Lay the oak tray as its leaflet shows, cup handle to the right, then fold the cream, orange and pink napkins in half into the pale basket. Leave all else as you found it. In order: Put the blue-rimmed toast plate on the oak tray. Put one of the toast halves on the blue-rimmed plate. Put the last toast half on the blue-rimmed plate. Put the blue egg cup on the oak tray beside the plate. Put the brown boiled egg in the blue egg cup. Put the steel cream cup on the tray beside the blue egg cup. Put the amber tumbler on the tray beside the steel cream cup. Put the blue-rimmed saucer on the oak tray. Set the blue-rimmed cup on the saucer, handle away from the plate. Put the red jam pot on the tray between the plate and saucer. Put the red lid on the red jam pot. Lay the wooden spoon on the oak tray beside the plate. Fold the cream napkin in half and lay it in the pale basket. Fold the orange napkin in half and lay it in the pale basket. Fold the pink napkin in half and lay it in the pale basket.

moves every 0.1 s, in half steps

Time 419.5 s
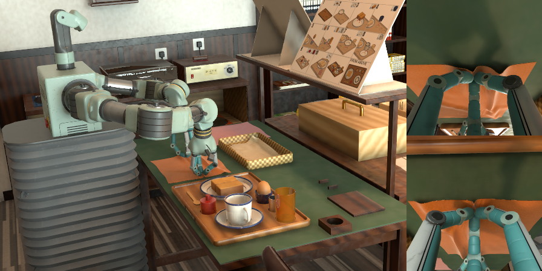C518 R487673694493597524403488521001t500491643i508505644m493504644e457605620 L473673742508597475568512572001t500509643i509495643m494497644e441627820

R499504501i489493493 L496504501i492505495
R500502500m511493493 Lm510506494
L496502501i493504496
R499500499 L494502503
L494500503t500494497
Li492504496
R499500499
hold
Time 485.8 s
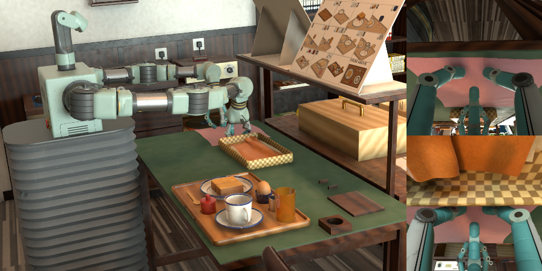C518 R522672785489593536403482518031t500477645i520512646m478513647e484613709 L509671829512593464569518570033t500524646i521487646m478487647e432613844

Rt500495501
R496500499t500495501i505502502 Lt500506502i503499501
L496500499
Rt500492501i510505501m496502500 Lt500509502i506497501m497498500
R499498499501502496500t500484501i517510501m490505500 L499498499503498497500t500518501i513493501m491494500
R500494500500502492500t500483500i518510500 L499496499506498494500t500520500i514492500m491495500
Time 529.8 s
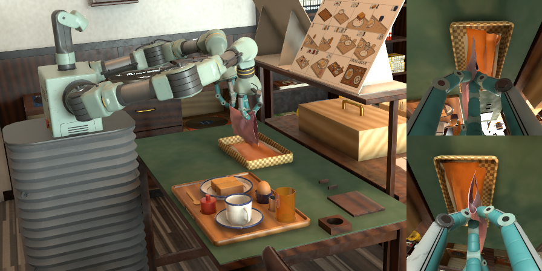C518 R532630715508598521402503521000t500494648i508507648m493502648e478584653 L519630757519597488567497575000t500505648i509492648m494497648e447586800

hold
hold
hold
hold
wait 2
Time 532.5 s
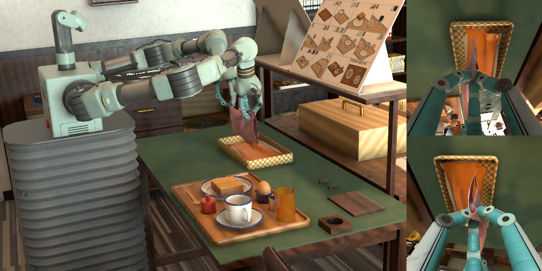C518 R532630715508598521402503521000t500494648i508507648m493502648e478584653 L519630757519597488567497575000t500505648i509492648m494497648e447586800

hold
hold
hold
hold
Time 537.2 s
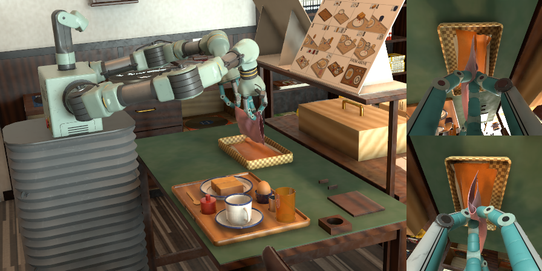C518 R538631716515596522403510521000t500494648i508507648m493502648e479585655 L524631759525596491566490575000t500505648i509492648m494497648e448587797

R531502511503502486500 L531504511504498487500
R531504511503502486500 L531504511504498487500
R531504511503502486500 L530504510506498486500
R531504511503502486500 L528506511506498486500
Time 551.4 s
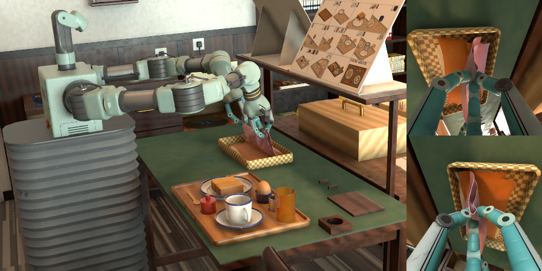C518 R544649718525594524405519523000t500494648i508507648m493502648e480596653 L530648761534594495563481575000t500505648i509492648m494497648e449599799

R486514497500500503500 L486514497
R482516496499500504500 L483518497499502504500
R480520494499500504500 L480522497499502504500
R479522493499500504500 L480524497499500504500
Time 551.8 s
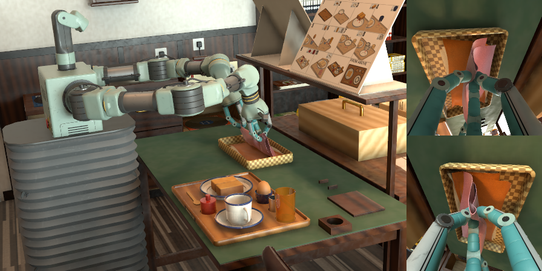C518 R542652717523594524404517523000t500494648i508507648m493502648e480597652 L528652760532595495564483575000t500505648i509492648m494497648e449601801

R479524493499500504500 L480524497499500504500
R479524493499500504500 L480524497499500504500
R480526494497500506500 L482526499497500506500
R482526496 L482528499
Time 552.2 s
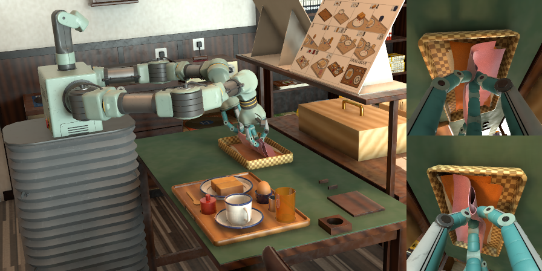C518 R539656716520595523404515523000t500494648i508507648m493502648e479599650 L525656759529595494564485575000t500505648i509492648m494497648e449604802

R483526497499498504500 L482528499499500504500
R484526496499498504500 L484526499499500504500
R484526496499500504500 L484526499499502504500
R486526497499500504500 L486524497499502504500
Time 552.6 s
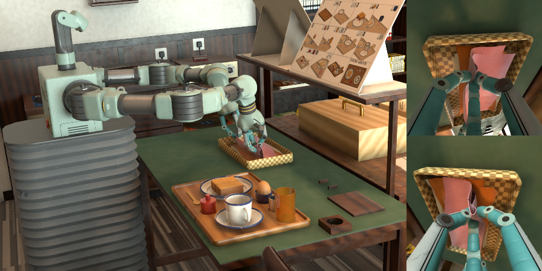C518 R536661715518596522403513522000t500494648i508507648m493502648e479601649 L523661759527596493565487575000t500505648i509492648m494497648e449607803

R486524497 L487522499
R489522497500500503500 L487520499500500503500
R489518497500500503500 L489518500
R490516499 L489516500500500503500
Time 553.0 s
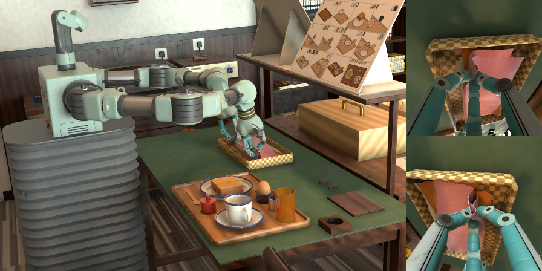C518 R535665715516596522403511522000t500494648i508507648m493502648e479603649 L522665758526596493565488575000t500505648i509492648m494497648e449609804

R490512499499500501500 L490514501499500501500
R492510500 L492510500499500501500
R494506500499500501500 L493506501
hold
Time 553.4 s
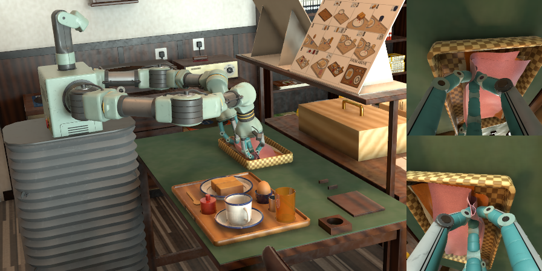C518 R534667714515596521403510522000t500494648i508507648m493502648e478604649 L521667758525597492566489575000t500505648i509492648m494497648e449611804

hold
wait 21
R494496500t500508495 L496498499t500485491m518510487
R493496501t500502497i494494495m506498495 L494498497t500492494i488510491m510506491
R490494501t500493498i503499497m497504497 L491496494t500505497i499503496m498499496
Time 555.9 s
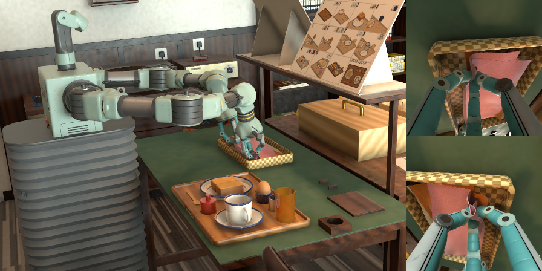C518 R534667714515597521403510522000t500494648i508507648m493502648e478605649 L521667758525597492565489575000t500506648i509492648m494497647e448611804

R489492503t500488499i508503498m491507498 L490494496t500513499i507499498m490494499
R489490503t500487499i509504499m491508499 L490490496t500513499i508497499m489493500
R489490503 L491488497t500511501i509496501m490493502
R490488504t500497500i503502501m496502501 L491488494t500504501i504498501m495497501
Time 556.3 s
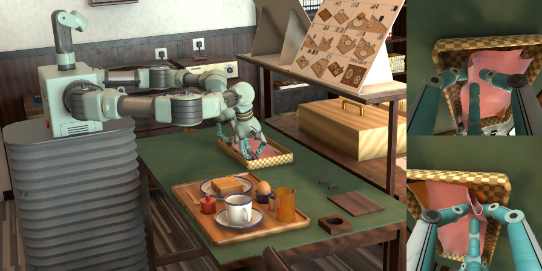C518 R533667715515597521403510522020t500481646i515509646m485509646e478604648 L520666757525597492565489575020t500519646i516491646m485491646e448610804

R490488501i502501501m499500501 L491488494m499499501
R490486501 L490486496t500499500
R489484500 L491484497
R487482499 L489482500
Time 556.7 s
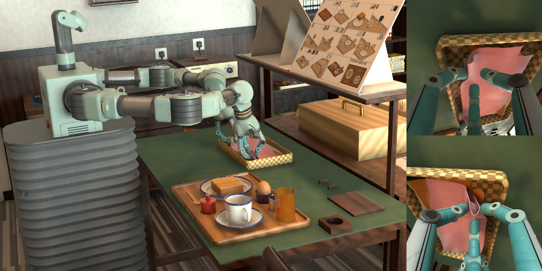C518 R531665715515597521403510522022t500481646i517510647m483510647e478603647 L519665756525597492565489575023t500519647i517490647m483490647e448609805

R486480497 L486480497
R482480496 L482480496
R479478496 L477478494
R476478496 L475478495
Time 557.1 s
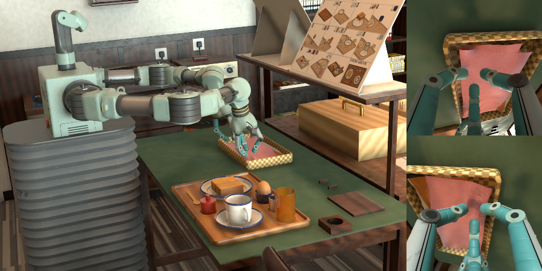C518 R529662714515597521403510522022t500481646i517510647m484509647e477602645 L517662756525597492566489575022t500519646i517490647m483490647e448608806

R475476495 L475476495
R475474495 L475474495
R474472492 L475472495
R476470493 L475470495
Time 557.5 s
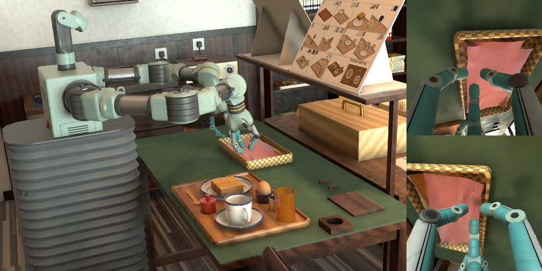C518 R526659713515596521403510522022t500481646i517510647m484509647e475600643 L513658755525597492565489575022t500519646i517490647m483490647e448605808

R477470494 L477472494
L483478497
R490486499
hold
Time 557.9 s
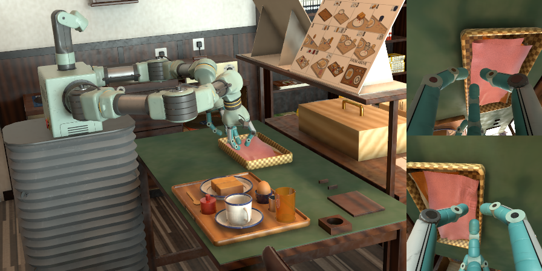C518 R523655712515596521403510522022t500481646i517510647m484509647e474599641 L511655754525597492565489575022t500519646i517490647m483490647e448603810

hold
hold
hold
R493492501t500496501i503502500m496502500 L490492504t500504500i503498500m496498500
R486488503t500487501i511506500m489506500 L485488510499500501500t500513500i511494500m489494500
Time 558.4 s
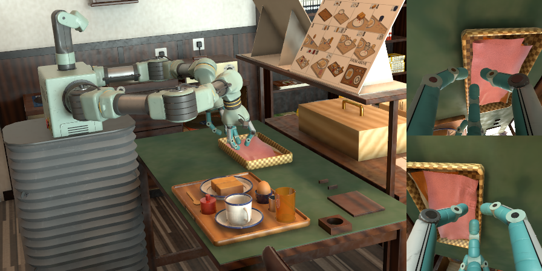C518 R523655712515597521403510522025t500479647i518510647m482510647e474599641 L510655754525597492566489575025t500521646i518490647m482490647e448603810

R480482503499500501500t500479500i518510500m482511500 L475480517t500521500i518490500m482490500
R473476504t500475500i523513500m477513500 L466476523499500504500t500525500i523487500m477487500
R469470506497498503500t500473500i525514500m475514500 L459470527t500527500i524486500m475486500
R463468506499500504500t500473500i525515500m475514500 L452466534499500504500t500527500i525485500m475485499
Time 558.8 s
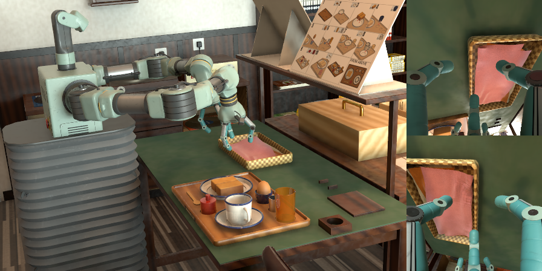C518 R519652712514597521403509521083t500449647i543524647m457524647e474597640 L505651757523597492566491575083t500551647i542476647m457476648e446601815

R458464506499500504500t500474499i525515499m475515499 L445458539499500504500t500525500i525485500m475485499
R451460507499500504500t500472499i524515499m475515499 L437454544497500506500t500528499i525485499m475485499
R446454509499498504500t500481499i517510499m483510499 L431452547t500519499i517490499
R439452510499498507500 L427450551499502507500
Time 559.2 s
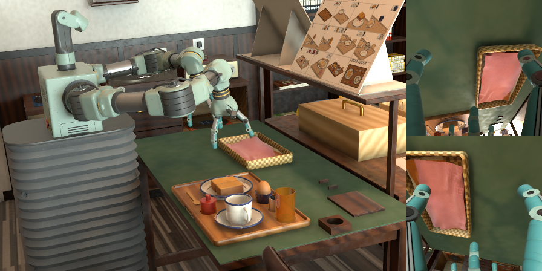C518 R511646713512597520403507521142t500419647i570541647m430540647e473594639 L496645764521597490566493575142t500581646i570460647m429459647e443597825

R436450513499500507500 L424452554m498499500
R432452515497500506500 L423456556499500507500e466482562
R431456519497500506500 L423460558499500507500e464486562
R428460522497500506500 L421464560
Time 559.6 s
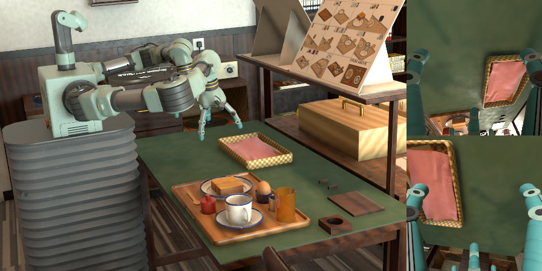C518 R501639715508598519402504521142t500418646i571541647m429541647e472591639 L483638773518598490566496575142t500582646i571459646m429459647e437594836

R427462526497500506500 L421466560500500506500
R425464527497500506500 L421468560500500506500
R425466527497498506500 L421470560500500506500
R427468529497498506500 L420470561500502506500
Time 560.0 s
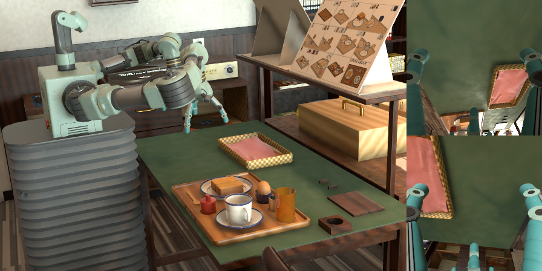C518 R489633719506598518402502521142t500418646i571541647m429541647e472587641 L471633782515598489566498575142t500582646i571459646m429459647e429591846

R428468527 L420472561500502506500
R431470527497500506500e509472525 L421470563500500506500
R435472526e509474525 L424472560500500506500
R441474523 L428472556500500506500
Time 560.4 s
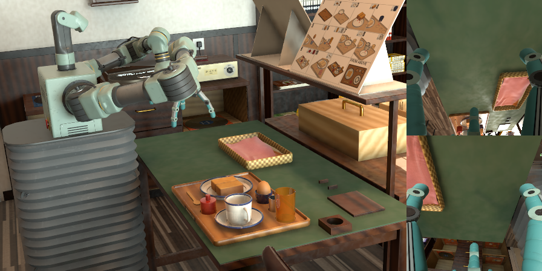C518 R479629724503599516402500521142t500418646i571541647m429541647e474583644 L459629792513599489567499575142t500582646i571459646m429459647e419589856

R446476520497500503500 L435476549
R453480516 L442478544499500504500
R460482514499500504500 L449480537499500504500
R466484512 L458484531
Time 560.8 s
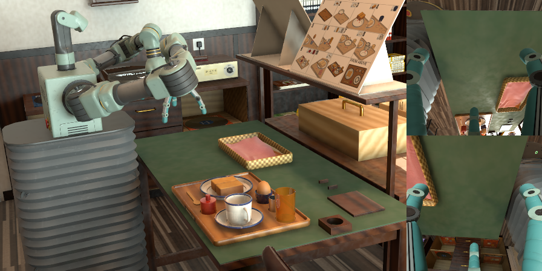C518 R471626726502599515402499521142t500418646i571541647m429541647e475580648 L450626799511599489567501575142t500582646i571459646m429459647e410588863

R473486510 L466486523
R479488507 L475490517500500503500
L483492511
hold
